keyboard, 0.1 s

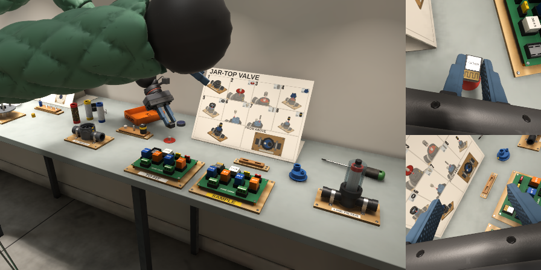R 1 261 934, 75 64 12, 15 0 -99, 90. L -126 491 1112, 49 69 -52, -73 0 -68, 22. Base. Camera 577, 0 44 90, 100 -1 0

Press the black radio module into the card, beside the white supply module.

L> a2 s8 e4 x22
